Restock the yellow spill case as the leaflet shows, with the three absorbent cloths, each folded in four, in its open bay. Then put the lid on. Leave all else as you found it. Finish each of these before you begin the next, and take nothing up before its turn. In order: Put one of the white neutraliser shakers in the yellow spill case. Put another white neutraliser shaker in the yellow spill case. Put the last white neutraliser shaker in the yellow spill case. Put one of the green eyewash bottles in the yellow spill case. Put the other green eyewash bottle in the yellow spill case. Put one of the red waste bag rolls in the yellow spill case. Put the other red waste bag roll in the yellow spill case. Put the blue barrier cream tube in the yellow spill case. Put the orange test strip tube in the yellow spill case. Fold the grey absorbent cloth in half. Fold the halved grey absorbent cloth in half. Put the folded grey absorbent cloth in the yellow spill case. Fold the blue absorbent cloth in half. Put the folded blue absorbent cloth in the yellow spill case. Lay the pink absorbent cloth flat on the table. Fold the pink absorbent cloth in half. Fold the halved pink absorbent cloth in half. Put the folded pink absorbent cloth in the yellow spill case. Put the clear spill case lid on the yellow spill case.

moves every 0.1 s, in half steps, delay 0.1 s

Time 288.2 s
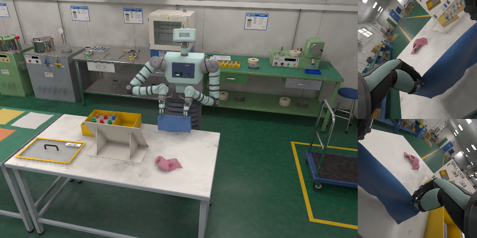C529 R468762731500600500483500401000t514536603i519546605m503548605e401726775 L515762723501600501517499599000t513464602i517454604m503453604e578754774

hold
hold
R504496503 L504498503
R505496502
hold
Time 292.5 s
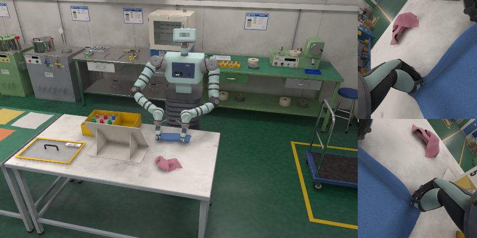C529 R463797696505597525484526405000t514536603i520546605m503548605e414724757 L510797688505596526516473595000t514463602i517454604m504453604e571741744

R498494486t498494501i498502500m501502500 L498492486t499508502i500496501m499497501
R498488487t498487501i498509501m500507500 L498488487t498515502i500490501m499491501
R500482491t498489502i498506501m500504501 L498484492t499513502i500493501m500496501
R499480494t499488501i499509501m500507501 L500480496t499511501i500491500m500492500
R500480496t500497500i499502500m500502500 L500478496t500503500i500499500m500499500
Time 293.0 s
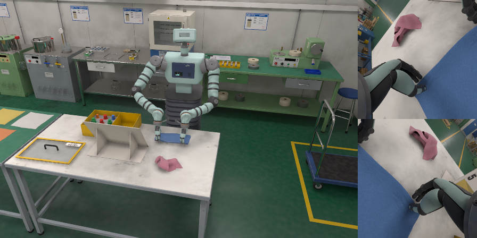C529 R462795693504597525484526405017t512525604i517554605m504554605e415722755 L509794685505596526516473595020t513477604i518444605m503445605e569739741

R501480497t500494500i500506500m500506500 L501480497t500506500i500495500m500494500
R499480498t501499500i501501500m500501500 L500480500t500502500i500498500m500498500
R500480500t500494500i501507500m500506500e496486491 L500480500t500507500i500492500m500492500
R501480502t500498500i500502500m500502500 L500480500t500502500i500498500m500498500
R501478502t500493500i500507500m500507500 L501480502t500506500i500494500m500494500
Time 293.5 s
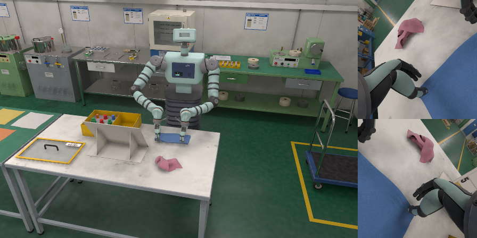C529 R462790692504597525484526405029t512519604i518560605m504560605e413719754 L509790684505596526516473595033t512483604i518438605m503438605e569738741

R500480500t500494500m500506500 L501480502
R501486502 L503486501
Ri500502500
hold
hold
R504492503498496501500 L504494505
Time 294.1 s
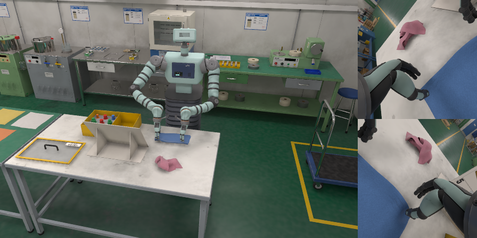C529 R462787692504597525484526405040t512513604i518565605m504566605e412718754 L509787684505596526516473595040t512487604i518434605m503434605e570738740

R508484507497490499500t500499500i500501500m500501500 L509488505498500501500
R511478510495484498500 L516482506495500503500
R513472514491480500500t500498500i500502500m500502500 L520478508494500501500
R515468517488476499500m500501500 L525476510494500501500
R518466518488474497500t500498500i500502500m500502500 L527474509492500502500
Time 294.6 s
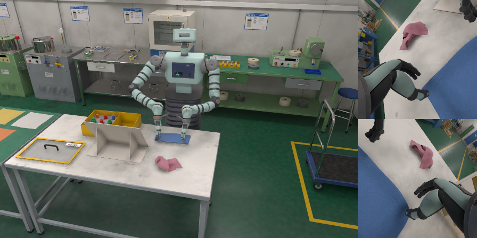C529 R464782694502598520497520402042t512512604i518567605m504567605e408716756 L512783685504597522516477596040t512487604i518434605m503434605e575740743

R519466516488472499500 L528474511492502502500
R519468516488470499500t500498500i500502500m500502500 L529474510492502502500
R519472516488470497500 L529474510492500502500e535500508
R517478516488472497500t501498500i500502500m500502500 L529474510492500502500
R519484516488472499500 L529476510492500502500
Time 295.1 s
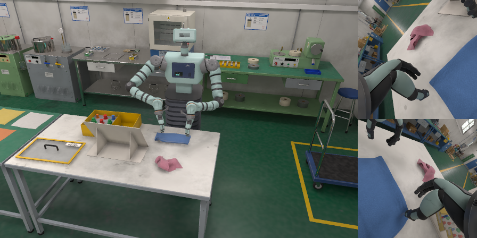C529 R469775698500600508525508403047t512510604i518569605m504569605e403714759 L520777687503599514517486597040t512487604i518434605m503434605e585741746

R518488514488472499500t500498500 L531476509492500502500
R519492513492470497500t500499500i500501500 L530478512492500502500
R519496511496468497500 L530478512492500502500
R519496511497470499500 L532480511492500502500
R518496509500470500500 L530480512492500502500
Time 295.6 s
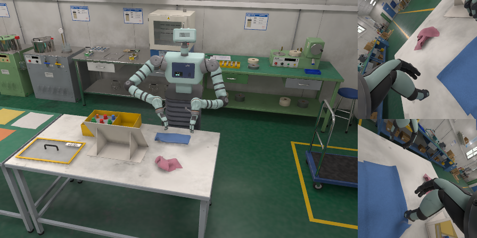C529 R474773701500600500551500414050t513508604i518570605m503571605e401711759 L528771690501600506518494598040t512487604i518434605m503434605e594741751

R518498509500468500500 L530480512492500502500
R519498511500468500500 L532482511494500501500
R519498511500470500500 L532482511
R520500508500470500500 L532482511498500501500
R520502508502468499500 L531484514
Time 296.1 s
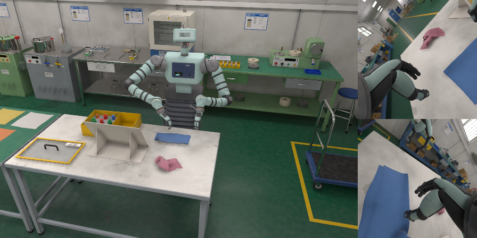C529 R479773703500600500575500433050t513508604i518570605m503571605e403707755 L537766692500600501518500598040t512487604i518434605m503434605e602740756

R520502508502468499500 L530484512
R519502507500468500500 L533484513
R519504507500468500500 L533484513
R520506508500468500500 L533486513
R518506509500470500500e519494480 L533486513
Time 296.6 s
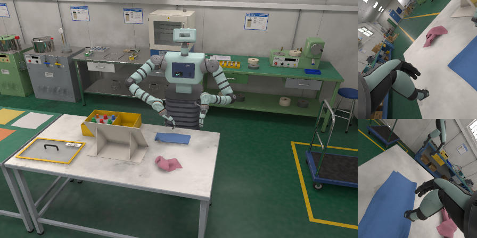C529 R484775705500600501591501459050t513508604i518570605m503571605e407703749 L546763696499600500518500598040t512487604i518434605m503434605e610738760

R517506507500472500500 L530488512e528486509
R516508506500476500500 L525490510e526484508
R511506504499482498500 L520490508
R506504504500486500500 L512494507
L507496505
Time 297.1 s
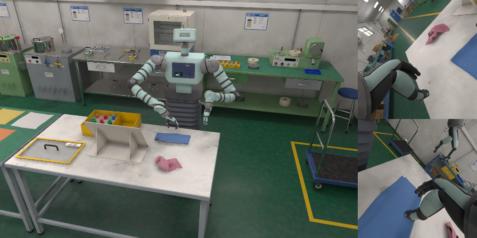C529 R488777706500600501598500481050t513508604i518570605m503571605e411704746 L553760698499600500518500598040t512487604i518434605m503434605e616735763

R501498502
hold
hold
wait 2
R497498504 L496496502
hold
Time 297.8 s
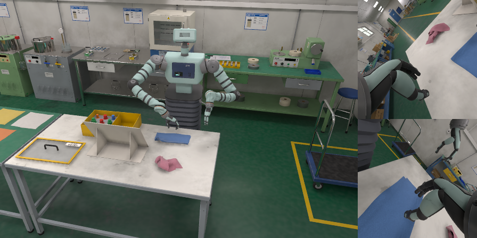C529 R489778706500600501598500483050t513508604i518570605m503571605e411704746 L553760698499600500518500598040t512487604i518434605m503434605e616735763

hold
hold
R500502500
R498510496
R499518494
R501526493
